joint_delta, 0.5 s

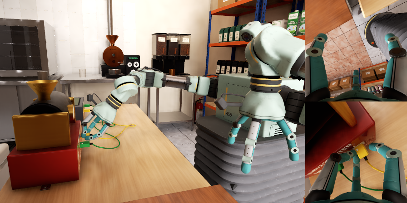R joints 99 26 -96 89 -147 89 24, 691 -135 908, 64 -7 -76, -73 -34 -59, 23, tips 0 -7 146, 38 22 146, -6 5 146. L joints 106 64 -70 127 -121 146 -79, 332 307 986, 0 0 -100, 0 -100 0, 142, tips 0 82 147, 71 -41 147, -71 -41 147. Torso joints 223. Base. Camera 724 638 1209, -35 -91 -22, -93 36 1

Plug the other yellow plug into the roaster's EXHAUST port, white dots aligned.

R551508504545521550495572t500443498i511506500m461522500 L499499499498499499499500 B500500500
